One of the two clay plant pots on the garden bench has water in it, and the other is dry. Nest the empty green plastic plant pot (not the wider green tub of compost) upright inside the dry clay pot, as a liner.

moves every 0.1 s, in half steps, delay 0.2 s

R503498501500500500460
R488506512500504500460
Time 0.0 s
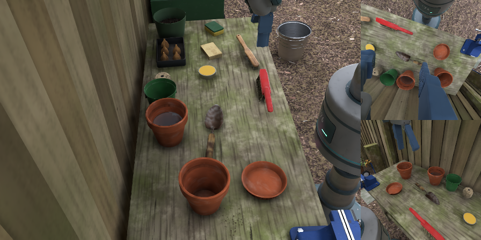C545 R547644472499600500501500400091e639559479

R466518529498510501460
R443532545497514502460
R430540558497518502460
R425544563497520502500
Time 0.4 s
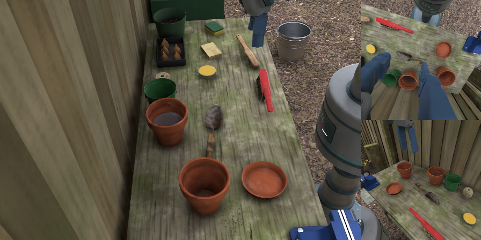C545 R540648477499600499496499400050e632559480

R425544565497522502500
R424546564498522504500
R425548563496522505500
R426552560496524505500
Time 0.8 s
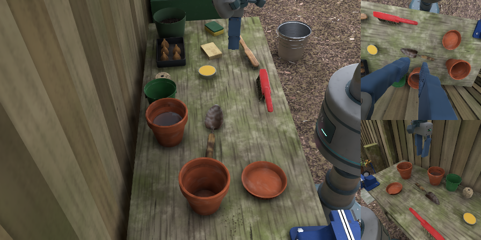C545 R526656488499600496483496402027e619562482

R426552560495526503500
R426556560497526502500
R428558559498526504500
R430562555496526505500
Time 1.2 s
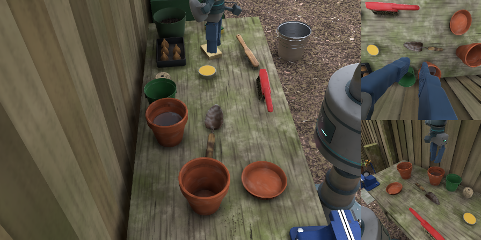C545 R508669502497600493465492407027e598572490

R432562554496526505500
R434566553498524504500
R434570550498524504500
R436572549496524505500
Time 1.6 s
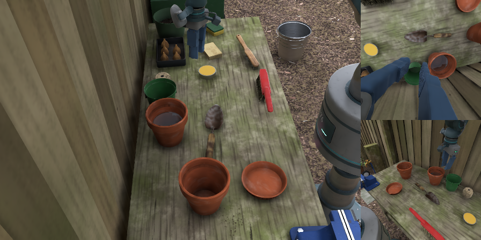C545 R493682513494599490449489415027e583583497

R436574549496522505500
R440576547498520504500
R442578543498518504500
R448572538499516503500
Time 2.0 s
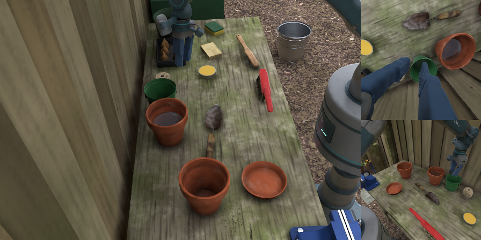C545 R480698523491599488437485424027e571598505

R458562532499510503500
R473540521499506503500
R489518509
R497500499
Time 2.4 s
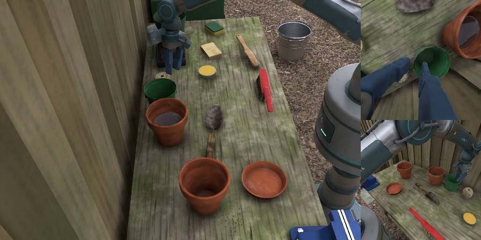C545 R471711530489599488431484430027e562613510

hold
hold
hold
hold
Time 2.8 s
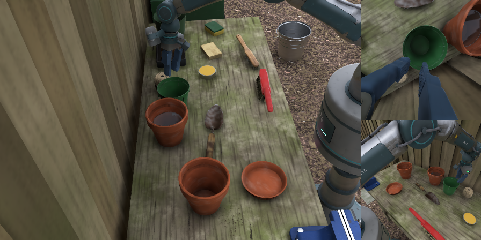C545 R470711531489599488431483430027e562614510

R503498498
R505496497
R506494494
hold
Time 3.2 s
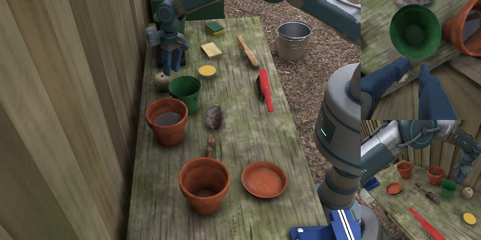C545 R470712531489599488431483430027e562613510

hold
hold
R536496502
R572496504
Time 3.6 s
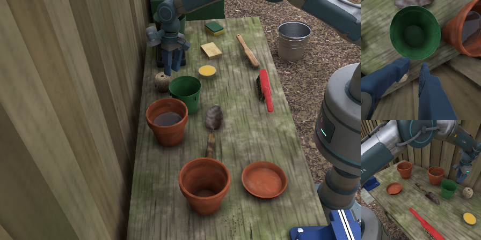C545 R471711530488599488431483430027e562613510

R601494506
R604494503
R588496504502500499500
R564498502
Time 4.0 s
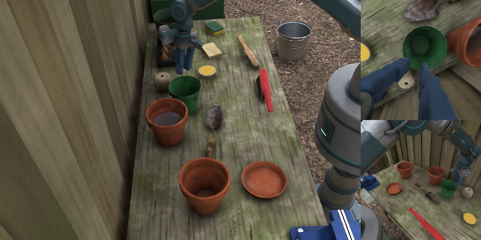C545 R485711532488599488431483430027e569603510

R535500500
R516498500
hold
hold
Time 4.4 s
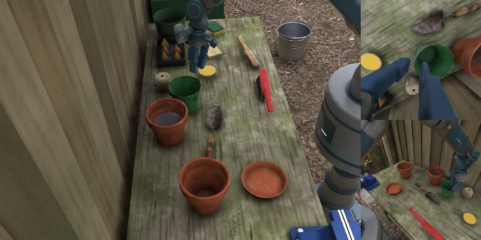C545 R496711533488599489431483430027e576594510

hold
R503520498
R503542501
R504556502
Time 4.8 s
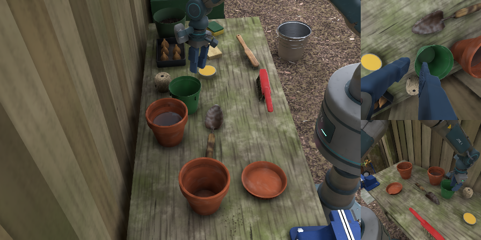C545 R496712533488599489431484430027e576594510

R503552501500500500500
R505542497
R502530496
R502514496
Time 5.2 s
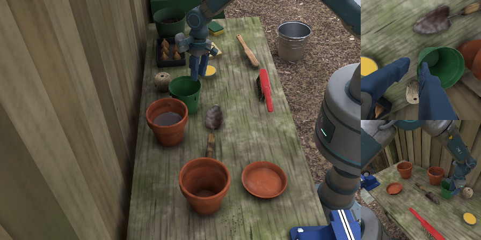C545 R496724533489599488431484430027e572600512

R502504499
hold
R502496499500500500474
hold
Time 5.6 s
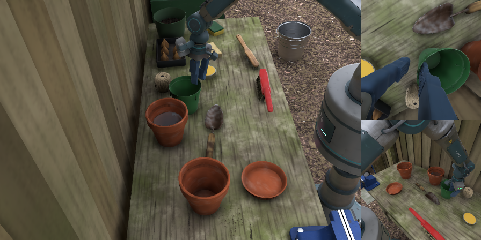C545 R496726533489599488431484430027e571601512

hold
hold
hold
R503498498
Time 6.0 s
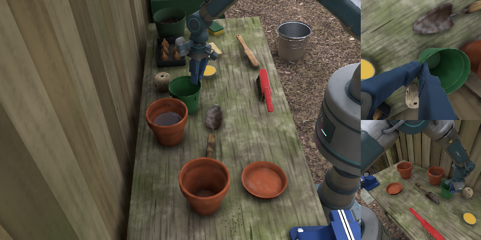C545 R496726533489599488431484430004e571601513

hold
hold
R503464498
R502428496
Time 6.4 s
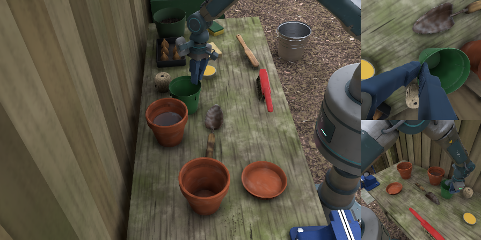C545 R496726533489599488431483430004e571601513

R501394495
R505386488
R513386474
R520394456
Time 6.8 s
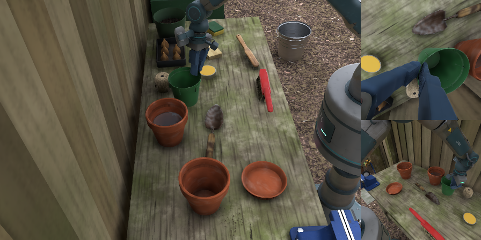C545 R497711533489599489431484430004e575595510

R527410431
R530426413
R529446399
R527458391
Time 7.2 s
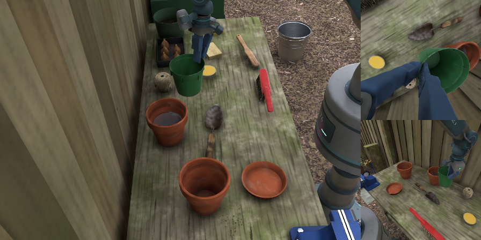C545 R502690520489599489431484430004e588580501

R523472386
R520480384
R517488383
R514492382
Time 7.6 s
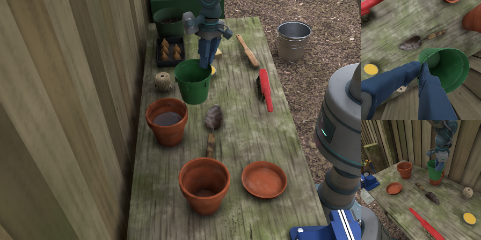C545 R506684498489599489431484430004e595573490

R511494382
R510496383
R507496382
R505498383
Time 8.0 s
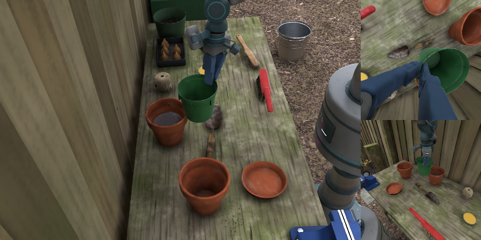C545 R509683474489599489431484430004e598571480

R504498384
R504498384
R503496382500500500500
R501496383
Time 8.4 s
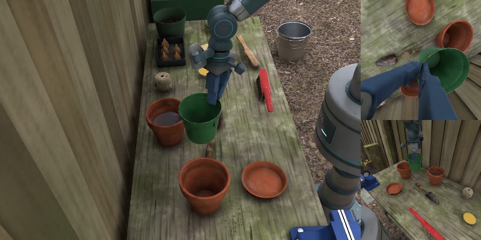C545 R510684453489599489431484430004e598571474

R499500384498500501500
R498502390
R500512409
R500516433
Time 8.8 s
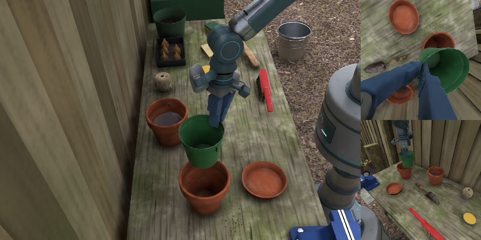C545 R510684429489599490430485430004e596574464

R499514463
R501504486
hold
hold
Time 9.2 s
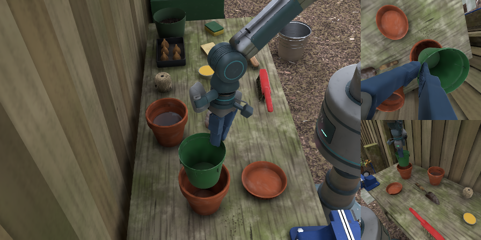C545 R509687416489599489430485430004e593577457

hold
hold
hold
hold
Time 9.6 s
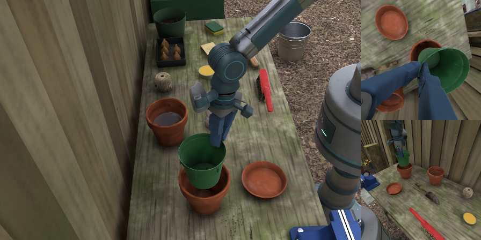C545 R510687416489599489431484430004e593577457

R501496506
R502496508
hold
hold
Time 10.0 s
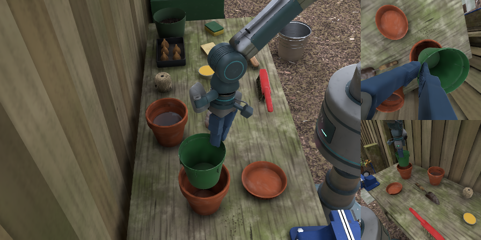C545 R509687417489599489431484430004e593577457

hold
R503522505
R503548510
R503570510
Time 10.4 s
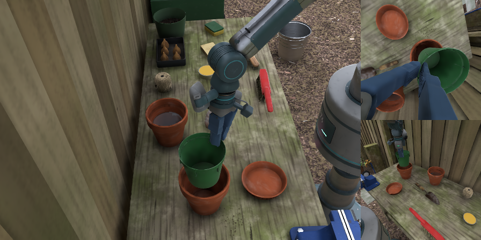C545 R509687417489599489431484430004e593577457

R501572506
R505572504
R504566502
R504556502
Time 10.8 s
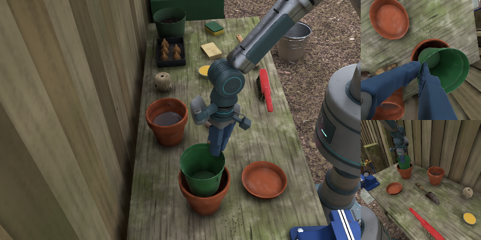C545 R510702418489599489430484430004e588581455

R504546502
R504534502
R502524503
R502512503
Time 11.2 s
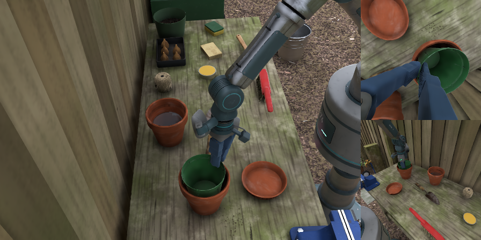C545 R510714418489599489431484430004e583586453

hold
hold
hold
R502496503501500502511
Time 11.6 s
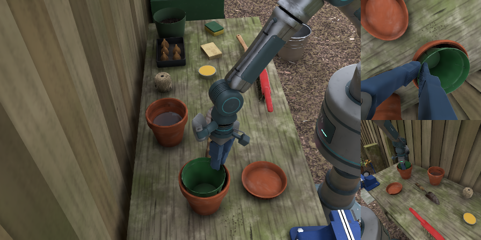C545 R510717418489599488431484430004e581588453

hold
hold
hold
R503482501
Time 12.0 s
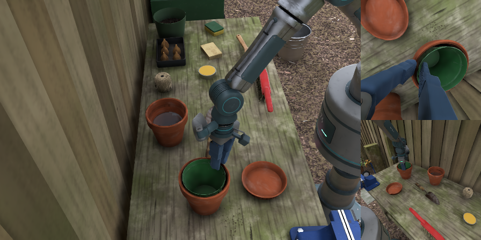C545 R510717418489599488431484430018e581588453

R503456501
R505430501500500500540
R513414506500500500540
R528414512500500500540
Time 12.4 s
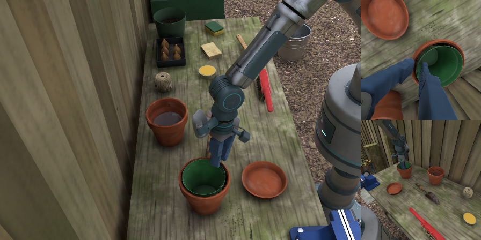C545 R510709418489599488431484430031e585584454

R544422520500500500534
R554438524
R553452522
R540470516
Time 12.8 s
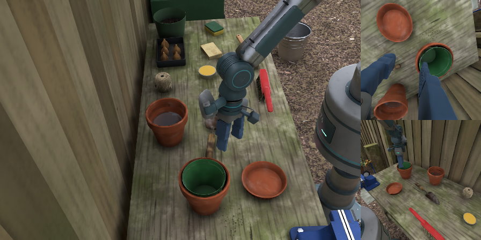C545 R517694421488599488431483430058e596575459

R521486508
hold
hold
hold
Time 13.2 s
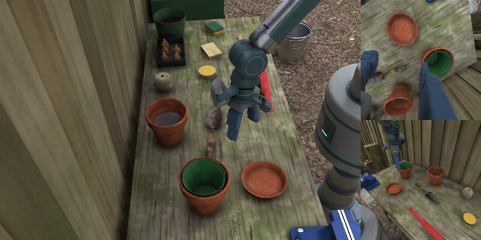C545 R522690423488599488431484430091e601571461

hold
hold
hold
hold
